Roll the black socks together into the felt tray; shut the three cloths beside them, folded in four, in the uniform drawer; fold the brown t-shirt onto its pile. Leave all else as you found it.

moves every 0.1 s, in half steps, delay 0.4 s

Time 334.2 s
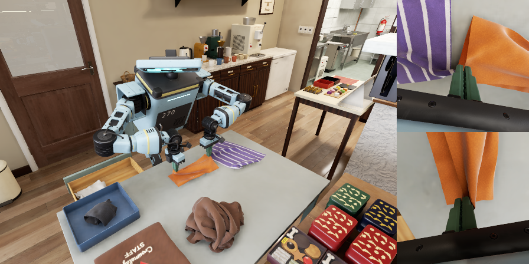C531 R470700480500600500567500426002e399635453 L518701517500600500424500435002e572638571

hold
R500500500
R500500500
R502498498500494500500 L502498498
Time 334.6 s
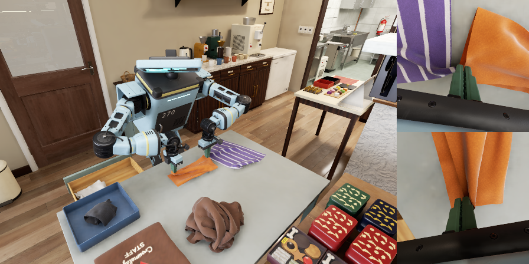C531 R468704483500600500567500425002e397637454 L516704519500600500424500435002e572640571

R504494494500490500500 L502496498
R507490492500488500500 L502494498
R507488492500484500500 L502494496
R507486492500482500500 L504492496
R507484492500480500500 L504492496
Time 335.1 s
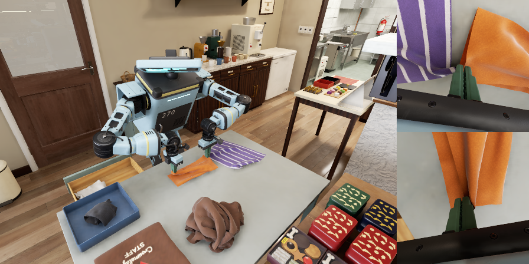C531 R468704482500600500569500427002e397637454 L516704519500600500424500435002e572640571

R509482491500478500500 L504492494
R509482489500478500500 L504490494
R509482489500476500500 L504490494
R511482489500474500500 L504490494
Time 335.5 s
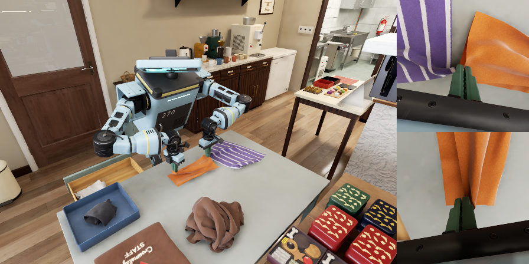C531 R470700480500600500579500438002e398635453 L517702518500600500424500435002e572639571

R511480489498474500500e508482497 L504488494
R511480489500474500500 L504488494
R511482487500472500500 L504490494
R511482487500472500500 L505490492
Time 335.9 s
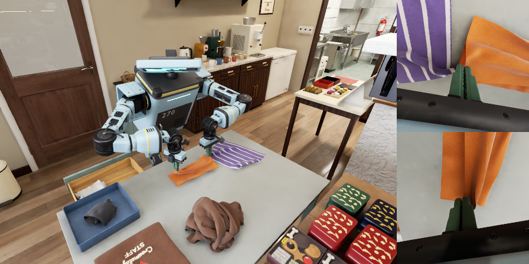C531 R472696478500600500589500454002e399633453 L518700517500600500424500435002e572638571

R511482487500472498500 L505490492
R511484487500470498500 L507490492
R511486487500470500500 L507490492
R513488487500472500500 L507490492
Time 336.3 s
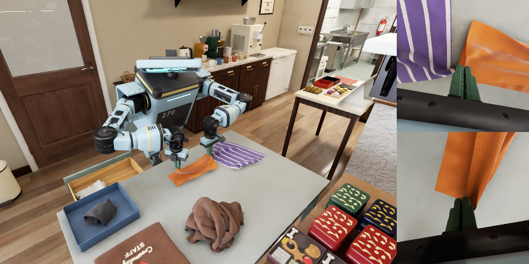C531 R474693476500600500596500471002e401631452 L519698516500600500424500435002e572637571

R513490487500472500500 L507492492
R511490487500472500500 L507492492
R511492487498472500500 L507492492
R511496487498472498500 L507492492
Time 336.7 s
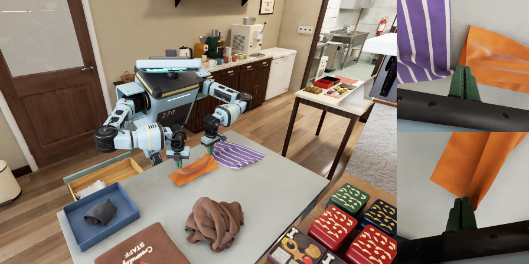C531 R477689473500600500600500493002e402629452 L520696514500600500424500435002e572636570

R513500487500472498500e508492499 L507494492
R513502487500472500500 L507496492e500492498
R513502485500472500500 L507496490
R513502483500470500500 L509494489
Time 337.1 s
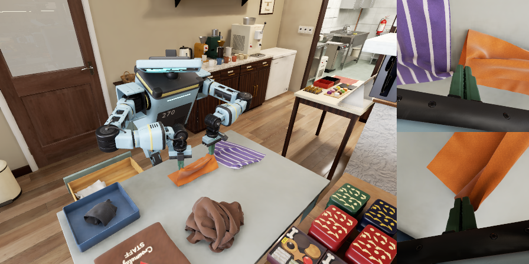C531 R479687470500600500599500515002e404628452 L522694512500600500424500435002e572635570

R513506483500468500500 L511496489
R515506483500466500500 L511494487
R515506483500466500500 L511496487
R515506481500466498500 L511496487
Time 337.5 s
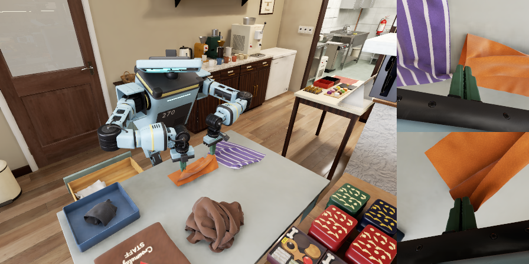C531 R482687467500600500593500536002e406627452 L523693510500600500424500435002e572633570

R515506481498466498500 L511496487
R515508483498468500500 L511496487
R515508483500470500500 L511496489
R515508483500470500500 L511496489
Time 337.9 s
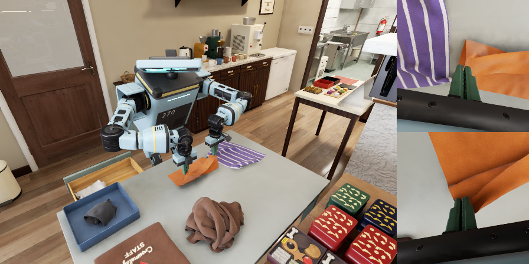C531 R486689462500600500579500561002e409628452 L526692507500600500424500435002e572633569

R513506485500472498500 L509496489
R513506485500474498500 L507498488
R511506487500476500500 L507498488
R509506489500480500500e512496501 L507498490
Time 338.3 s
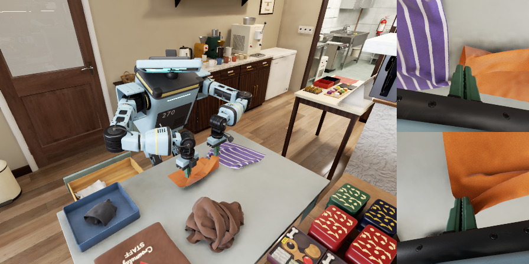C531 R489690458500600500562500578002e413629452 L528691505500600500424500435002e571632568

R507504490498484500500 L507498492
R507500492498486500500 L504498496
L502500498
hold
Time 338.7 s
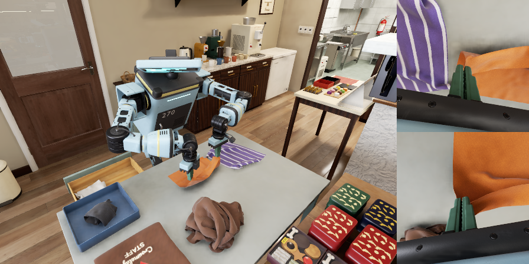C531 R491692455500600500547500588002e415629452 L530690502500600500424500435002e571632567

hold
hold
R481504515 L489506515
R462506531 L476512532
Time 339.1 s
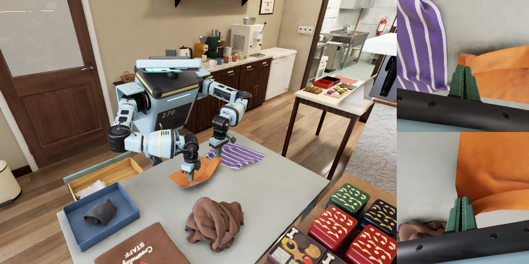C531 R492692454500600500541500591002e416629452 L531690501500600500424500435002e571632567

R451506542 L469516542
R446508548 L467518542e507506511
R444516550 L467526540e505508508
R446522548 L469530536
R453526545 L474532530
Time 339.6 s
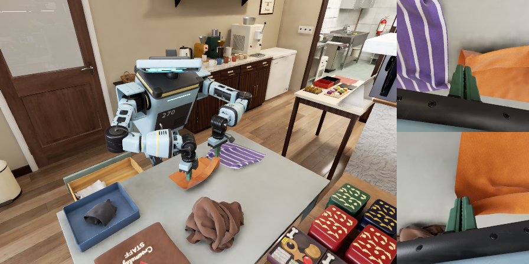C531 R488693458500600499541500591002e412629452 L528691505500600500424500435002e571633568

R457528541502500500500e470506504 L478532526
R463528537 L482528521
R469526534 L485526517
R472528528 L487524513
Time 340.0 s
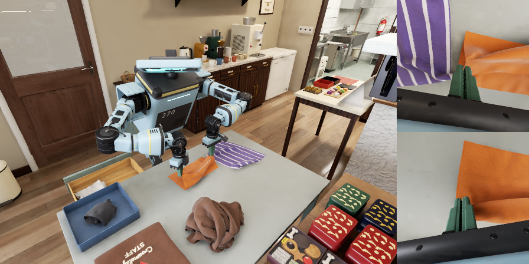C531 R476696468500600499541501591002e402631452 L521697513500600500424500435002e572635570

R476528524 L489522511
R480522521 L491516509
R485516517 L495512508
R491510509 L498508506
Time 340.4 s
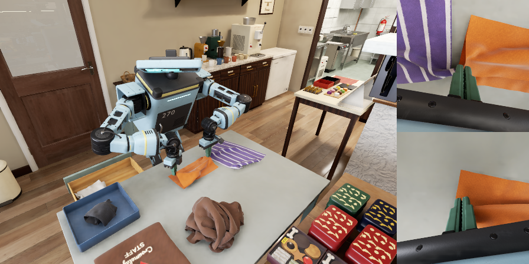C531 R467703478500600500541500591002e395634453 L517704519501600500424500435002e572641571

hold
hold
hold
R498502500 L498500502
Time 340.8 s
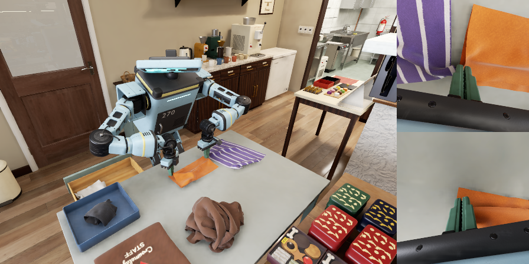C531 R463707482500600500541500591002e393636454 L515707521500600500424500435002e572642571

R496502502 L498502504
R494504504 L496502504
R494502504500500500509 L496502504500500500509
R494500502
R496498502500500500514 L500498502500500500512
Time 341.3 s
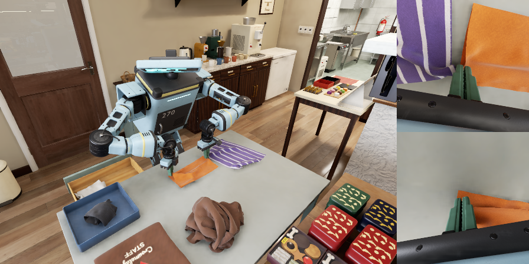C531 R463708482500600500541500591002e393636454 L515708521500600500424500435002e572643572

R496496502 L502496502
R496494502500500500503 L502494502500500500503
R496486504 L502486502
R494476504500500500503 L502476502500500500503
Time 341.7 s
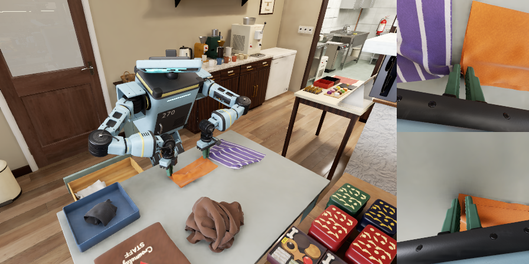C531 R462708482500600500541500591011e392636454 L514708522500600500424500435011e571643572

R496468504 L500468500
R498464504 L502464500e504474498
R502462500500504502500 L506464500
R508464499500510502500 L510468499
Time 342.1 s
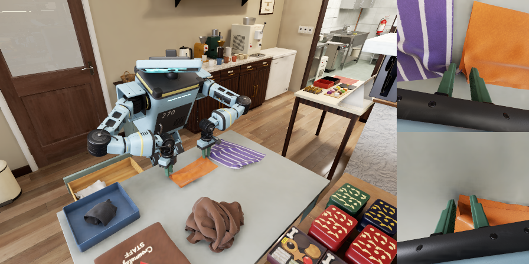C531 R461706483500600500541500591029e390635454 L514705522500600500424500435028e572641572

R514464497500516500500 L516470497
R520462496500522500503 L520468496500500500503
R523464494500528500500 L525466494
R525464494500532500500 L527470492
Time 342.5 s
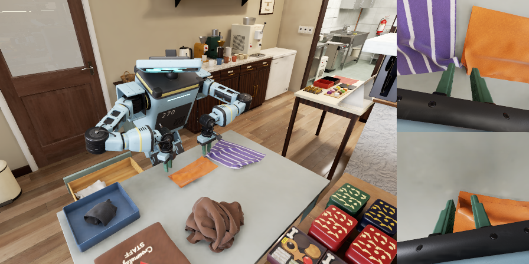C531 R460698483500600500543500590029e390632454 L515699522500600500424500435028e573637572

R525466494500530500500e526480496 L527472492
R524470496500528500500 L525476494
R520476496502524500500 L520480496
R514482497502516500500 L516486497500500500503
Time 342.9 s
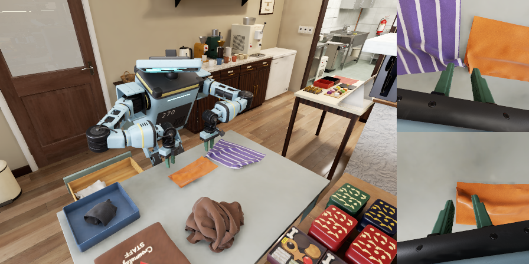C531 R464690483500600500557500582032e393629453 L519692521500600500424500435031e575633574

R506492498500508500500 L508492499
R502498498
R500500500
hold
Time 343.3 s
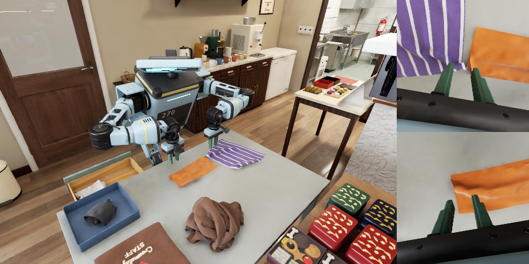C531 R469684482500600500573500568032e398626452 L524686520500600500424500435031e577630576

hold
hold
B500502500
B501507500
B501514500
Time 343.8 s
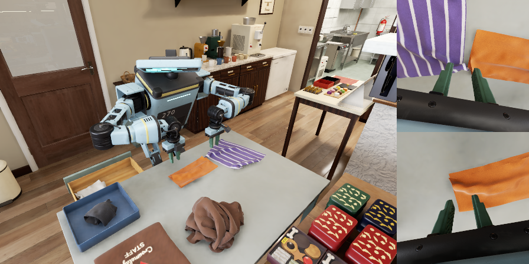C531 R470683481501600500576499565032e399625452 L526685520500600500424500435034e577630577

B502521500
B502527500
B502531500
B503532499
B503532499
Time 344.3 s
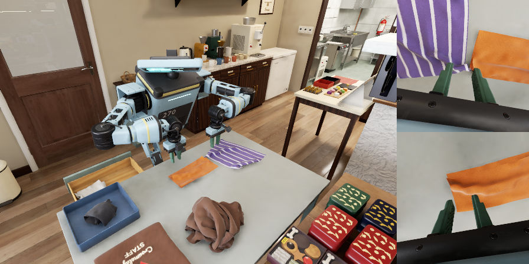C531 R473683484501600500576499565032e403625455 L529685522500600500424500435034e582630580

B503530500
B502526500
B502521500
B501515500
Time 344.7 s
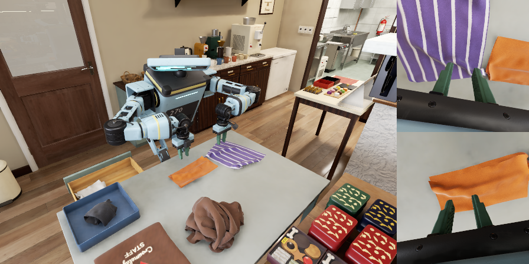C531 R485682492501600500576500565032e414625464 L540685530500600500424500435034e593630588

B500507500
hold
hold
hold
